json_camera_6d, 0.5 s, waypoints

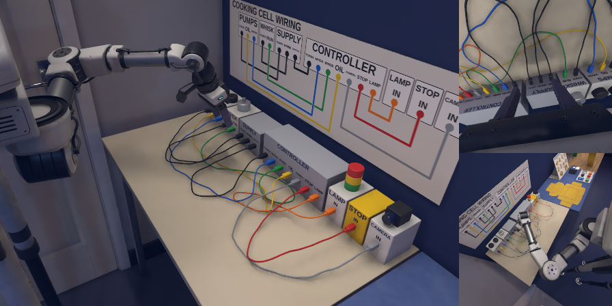R -22 -109 1144, 31 67 68, -52 -48 71, 64. Base. Camera 715, 0 -83 -56
{"arm": {"position": [-0.022, -0.109, 1.144], "rotation": [-0.794, 0.573, -0.201, -0.523, -0.476, 0.707], "gripper": 0.064}, "base": [0.000, 0.000, 0.000]}

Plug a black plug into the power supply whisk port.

{"arm": {"position": [-0.071, -0.112, 1.092], "rotation": [-0.799, 0.567, -0.200, -0.516, -0.476, 0.712], "gripper": 0.110}, "base": [0.000, 0.000, 0.000]}
